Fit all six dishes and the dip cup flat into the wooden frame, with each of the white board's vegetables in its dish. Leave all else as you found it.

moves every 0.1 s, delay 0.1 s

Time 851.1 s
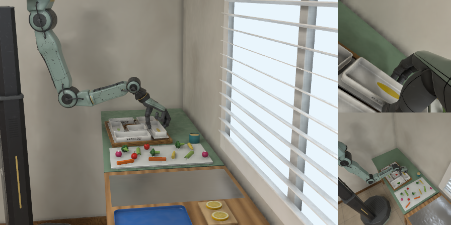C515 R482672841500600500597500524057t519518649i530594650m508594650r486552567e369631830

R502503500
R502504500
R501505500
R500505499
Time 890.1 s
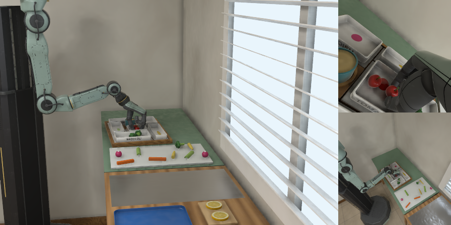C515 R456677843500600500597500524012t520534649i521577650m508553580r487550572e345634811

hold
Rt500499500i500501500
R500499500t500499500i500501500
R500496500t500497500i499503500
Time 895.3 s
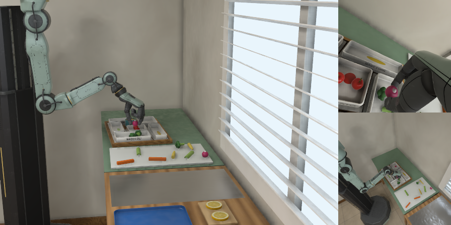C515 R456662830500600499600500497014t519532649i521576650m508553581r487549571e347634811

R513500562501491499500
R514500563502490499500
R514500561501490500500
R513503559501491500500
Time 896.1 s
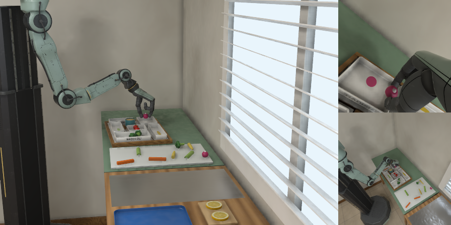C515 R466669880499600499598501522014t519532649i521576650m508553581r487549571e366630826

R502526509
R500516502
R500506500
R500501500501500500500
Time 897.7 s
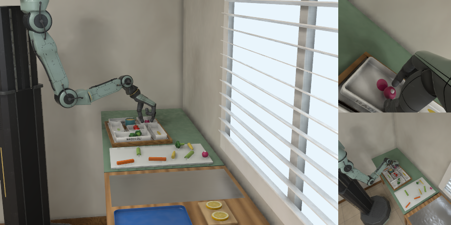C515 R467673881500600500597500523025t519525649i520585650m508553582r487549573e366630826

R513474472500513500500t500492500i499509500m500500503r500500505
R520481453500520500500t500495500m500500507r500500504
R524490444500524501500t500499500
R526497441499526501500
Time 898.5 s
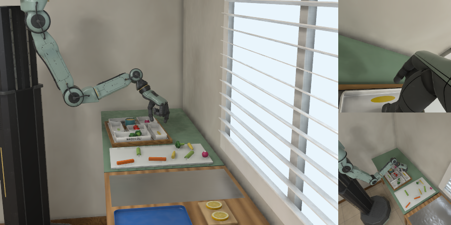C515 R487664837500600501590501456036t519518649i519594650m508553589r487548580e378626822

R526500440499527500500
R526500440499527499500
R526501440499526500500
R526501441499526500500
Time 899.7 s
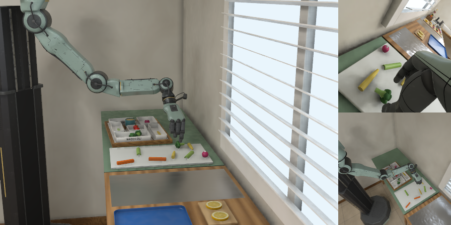C515 R510670787500600500533500405036t519518649i519594650m508553589r487548580e410607812

hold
hold
R499508500500499500500t500504500i500496500
R498517500t500506500i500493500
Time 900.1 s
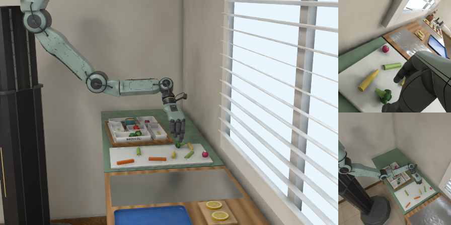C515 R510672787500600500533500406035t519519649i519593651m508553589r487548580e410607812

R498520499500499500500
R500517499t500505500i500493500
R500510500t500505500i501492500
Ri501492500
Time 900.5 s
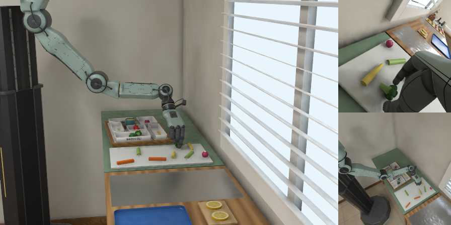C515 R509679787500600500534500406024t519526649i520585651m508553589r487548580e410607812

Rt500505500i501492500
Rt500502499i500496499
Rt501506498i501494498m500500498r500500498
Rm500500496r500500496
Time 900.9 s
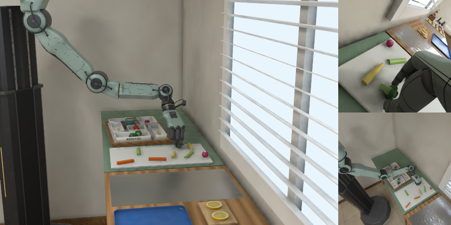C515 R509679787500600500534500406021t519526649i520580650m508553589r487548579e410607812

Rt501508499i501494499
Rm500500496r500500496
Rt500507499m500500496r500500497
hold
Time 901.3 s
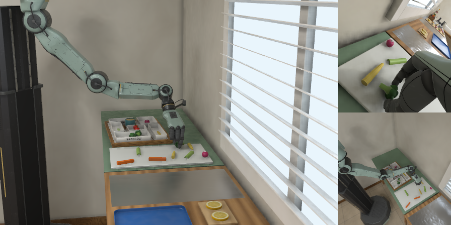C515 R509679787500600500534500406020t520528649i520581650m508553584r487548574e410607812

R500498500t500506499m500500496r500501498
R499486500500499500500
R498474501500498500500
R493472503500494500500r500501498
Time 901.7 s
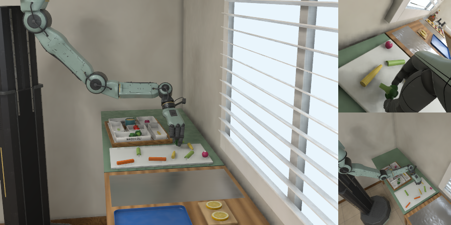C515 R509673787500600500535500407020t519528649i520581650m508553580r487549572e408609812

R486477506500489500500
R484479507500487500500
R481482508500485501500
R476489510500480501500
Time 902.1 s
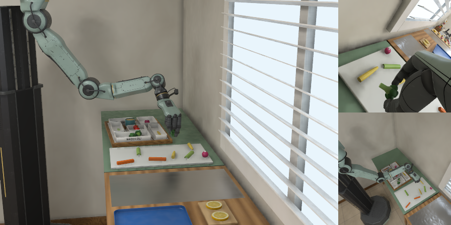C515 R502663790500600500553500415020t519528649i520581650m508553580r487550571e397617811

R471495512500476500500
R468498513500473500500
R466500514500471500500
R464501515500471501500
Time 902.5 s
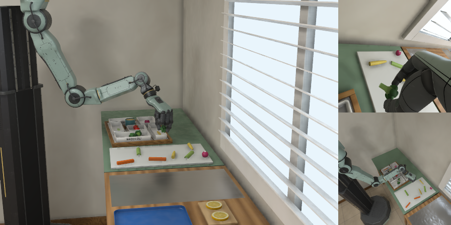C515 R488661796501600499582499443020t519528649i520581650m508553580r487550571e378627810

R465501515501471501500
R465501515501470500500
R465501515501470500500
R465501515501471501500
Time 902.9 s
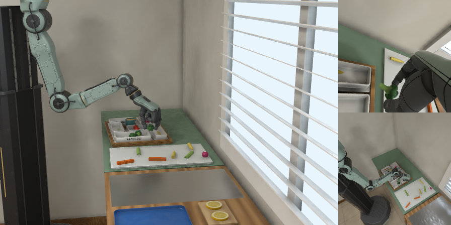C515 R472662802501600499599499485020t519528649i520581650m508553580r487550571e360632809

R465501515500471501500
R465501515500470501500
R465501515501470501500
R465503515501471501500
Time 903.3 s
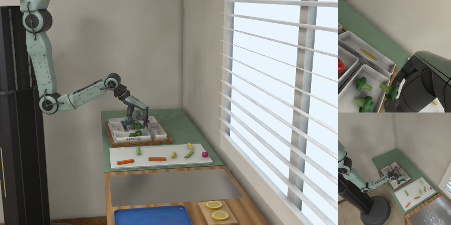C515 R457661809501600499595500530020t519528649i520581650m508553580r487550571e349634809

R465507515501471501500
R468517514501473501500
R473526512501477501500
R483530507501485502500
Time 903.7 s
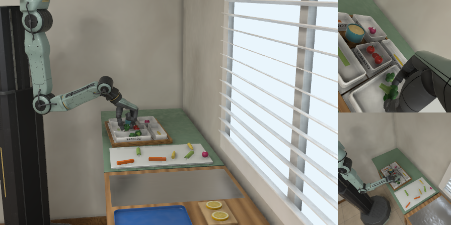C515 R442668815501600499576500565020t519528649i520581650m508553580r487550571e342634810

R494527502
R498517500500499501500
hold
hold
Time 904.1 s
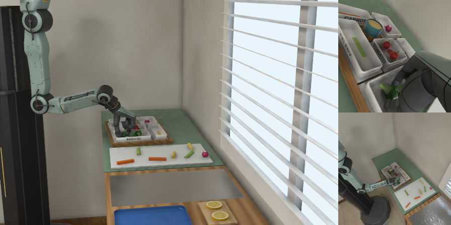C515 R441676816500600500572500569020t519528649i520581650m508553580r487550571e340634810

hold
Rt500503500i500497500
R501501500t499500500i500499500
Rt500499500i500501500
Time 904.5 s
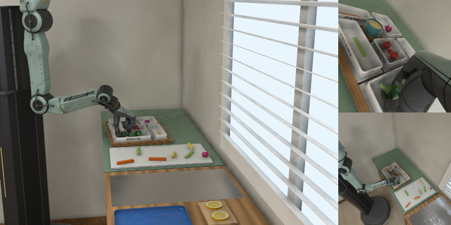C515 R441676816500600500572500569021t519527649i520581651m508553580r487550571e340634810

hold
Rt501499500i500501500
Ri500501500
R500497500t500495500i499505500m500500501
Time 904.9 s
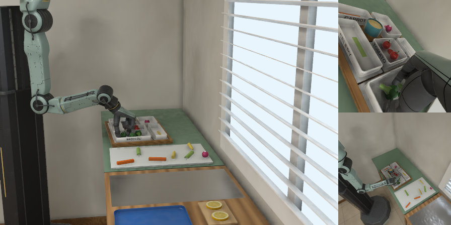C515 R441676816500600500572500569023t520526649i520583651m508553580r487550571e340634810

R500492500i499507499m500500503r500499504
R500485500t500497500i500505499m500500507r500499506
R500479500t500501500m500500507r500499507
R500479500m500500506r500499505
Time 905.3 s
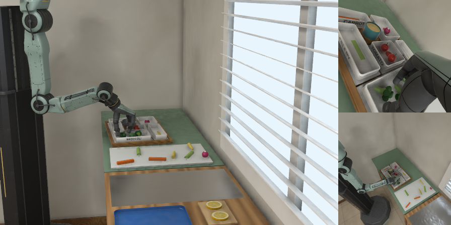C515 R441670816500600500572500569030t519522649i520589650m508553586r487549576e341634810

R500482500t500502500
R500490500i499500500r500500502
R500497500r500500501
hold
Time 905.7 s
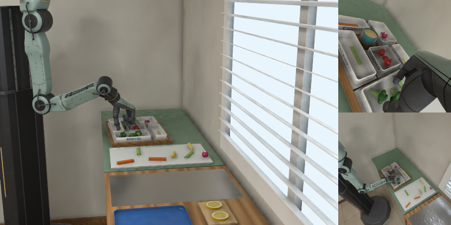C515 R441665816500600500572500569028t520524649i519589650m508553589r487548580e343634810

Ri500499500
hold
B509500500
B523500500
B535500500
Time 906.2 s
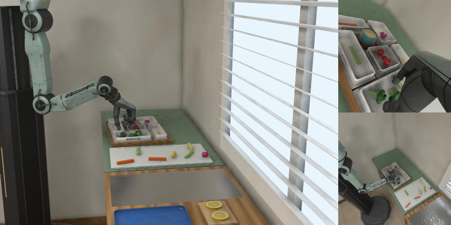C515 R443664814500600499572500569028t520524649i519588650m508553589r487548580e347634807

B541500500
B540500499
B532500499
B518500500
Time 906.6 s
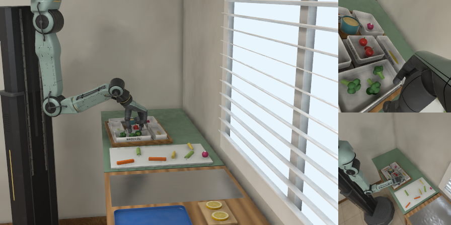C515 R459665803499600500572501569028t520524649i519588650m508553589r487548580e361634797

R496498503500500499500
hold
hold
hold
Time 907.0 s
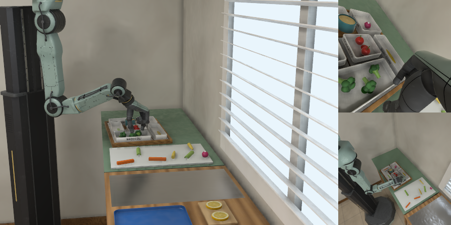C515 R459665803500600500572500569028t519524649i519588650m508553589r487548580e361634797

hold
hold
hold
hold
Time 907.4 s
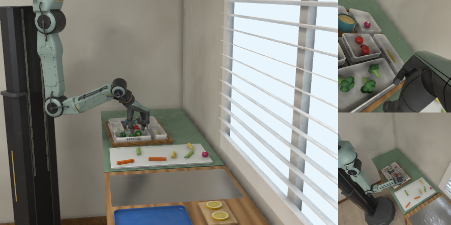C515 R459665803500600500572500569028t519524649i519588650m508553589r487548580e361634797

R508500491500505500500t500504500i500497500
R519501480500510500500t500505500i500495500
R530502469500516500500t500505500
R538503461500520500500t500504500i501495500
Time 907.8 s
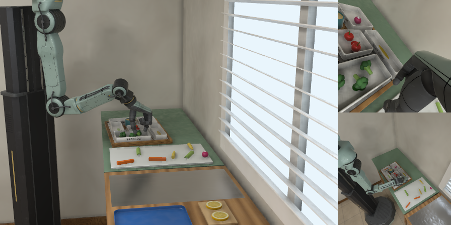C515 R467665795500600500582500558022t520528649i520584650m508552589r487548580e366634795

R542503457500523500500i500497500
R543502456499524500500t500505499i500495499m500500497r500500497
R543502456499524499500t500500499i499500500m500500501r499500500
R543503457499523499500t500504499i500497499m499500500r500500499
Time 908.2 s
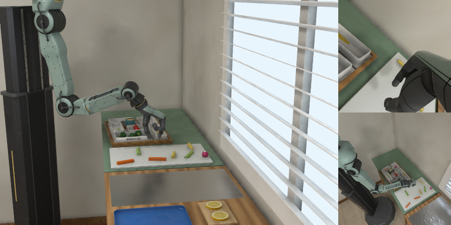C515 R486667776499600501597500526015t520532648i520580649m508552587r487548578e380632790

R540504458499522499500t500499501i500501501m499500502r500500502
R536505462499520499500t500501500i500498500r501500500
R527509472499515499500t500503500i500497500m500500497r500501497
R517511483499510499500t500499500i500501500m500500501r500500501
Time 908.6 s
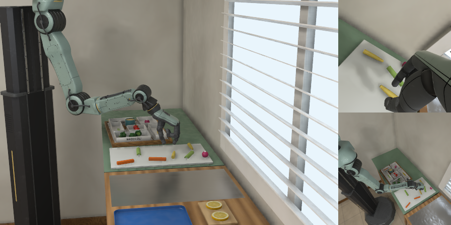C515 R502669760499600501600501497014t520533648i520580650m508552588r487549578e393628785

R508507492499505499500i500502500
hold
hold
hold
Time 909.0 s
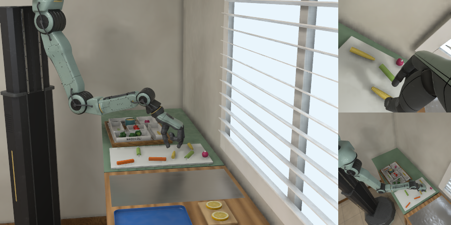C515 R504671758500600500600500493017t520532649i521581650m508552590r487548580e394627784

R501509501499498500500t500501500i500499500
R501517501500497500500t500505500i500496500
R501520501500497500500
R500518500t500504500i500496500
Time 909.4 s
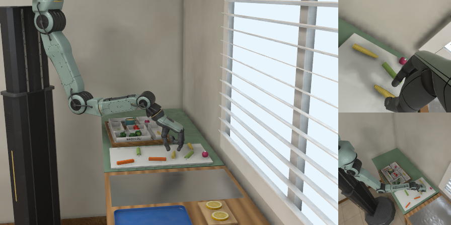C515 R505677758500600500600500496012t520535649i521579650m508552590r487548580e394627784

R500510500t500504500i500496500
R500503500i500496500
Rt499504500i500495500
Rt500504500i501495500
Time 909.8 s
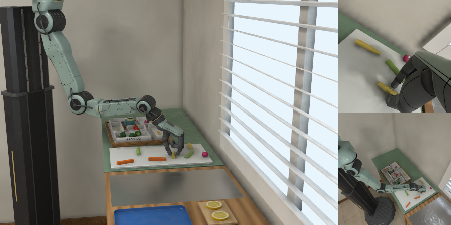C515 R505680758500600500600500496006t520539649i521574650m508552590r487548580e394627784

Rt500504500i501495500
Rt500501500i500497500
Rt500503499i500497499m500500499r500500499
Rt500504498i500496498m500500496r500500496
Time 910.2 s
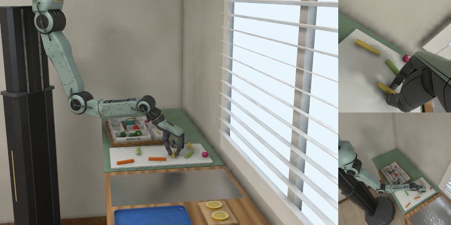C515 R505680758500600500600500496003t519540649i521572651m508552590r487548580e394627784

Rt501507498i501494498
Rm500500496r500500496
R500498500t501506499m500500496r500500497
R499486502r500500497
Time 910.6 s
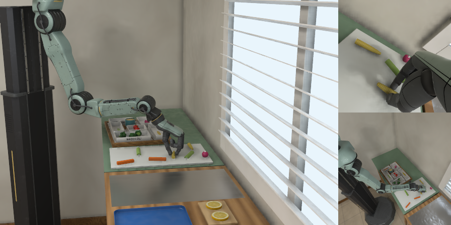C515 R505680758500600500600500496002t519541648i521571650m508553585r487548575e394627784

R498472507501500500500m500500496r500501497
R494467525503499500500
R489470543506499500500
R485480553507500500500m500500498r500501499
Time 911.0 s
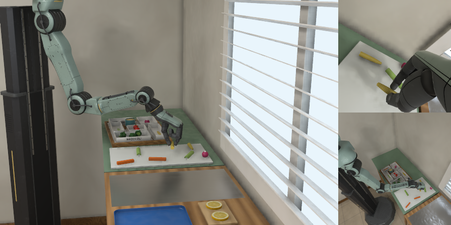C515 R502667769501600504600499497002t519541649i521571650m508553581r487549572e391629787

R484490558508500500500
R484497560508500500500
R484500560508500500500
R484501560508499500500
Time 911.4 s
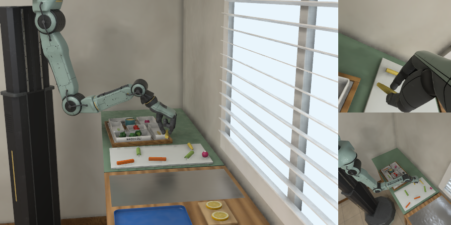C515 R494664795501599515600499497002t519541649i521571650m508553580r487550572e381632794

R485500560509499500500
R485500561509500500500
R484501560508500500500
R484502558508499500500
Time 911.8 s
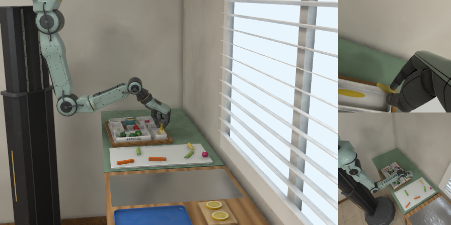C515 R487664823501596526600500497002t519541649i521571650m508553580r487550572e373633798

R485504556508499500500
R486509552508500500500
R488514547507500500500
R492518532505500500500
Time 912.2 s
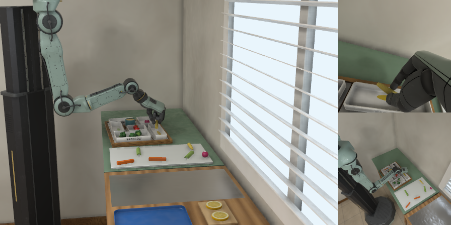C515 R481668846501593536600500497002t519541649i521571650m508553580r487550572e369634800

R495521517503500500500
R498515506
hold
R500500500
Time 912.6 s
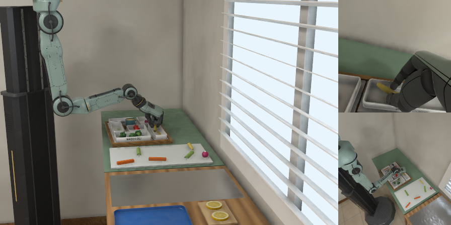C515 R479674851501592539600500497002t519541649i521571650m508553580r487550572e367634800

hold
hold
hold
R500501499t501503499i500498499
Rt500499500i500499500
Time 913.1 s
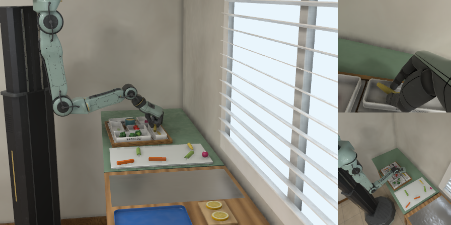C515 R479674851501592539600500497002t519541649i521571650m508553580r487550572e367634800

Ri500501500
Rt500499500
Rt500499500i500501500
Rt500499500i500502500
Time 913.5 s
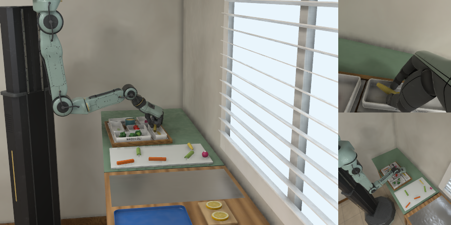C515 R479674851501592539600500497004t519540649i521572650m508553580r487550572e367634800

R500497500t500495500i499505500m500500501
R501493499t500492500i499509500m500500503r500499504
R506487493499499500500t500491500m500501505r500499506
R512485483497498500500t500495500m500501505r500499506
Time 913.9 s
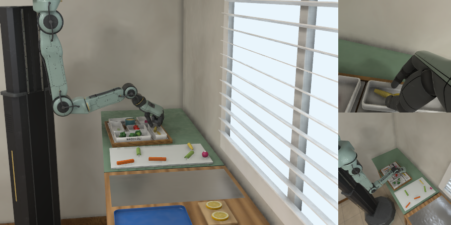C515 R480671850501592538600500498015t519533649i521580650m508553583r487549575e368634800

R523489468495497500500m500501504r500499504
R532495456492495500500
R536498450491495500500m500500502r500500502
R537499449490495500500m500500502r500500501
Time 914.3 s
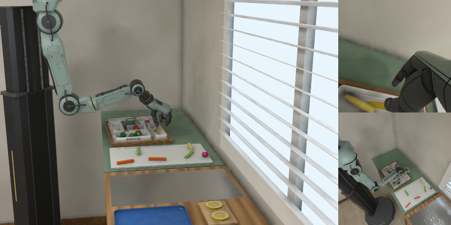C515 R493668832499596528600500504018t519531649i521581650m508554586r487548579e380632800

R536499450490495499500
R535499450490495499500m500499502
R535500450490496499500
R536500450490496499500
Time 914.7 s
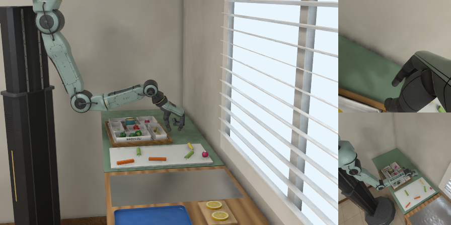C515 R510668809498599514599500512018t519531649i521581650m508553589r487548580e397627796

R535500451491495498500m500500501
R533501454491496498500
R524507466493497498500
R514511481496498498500
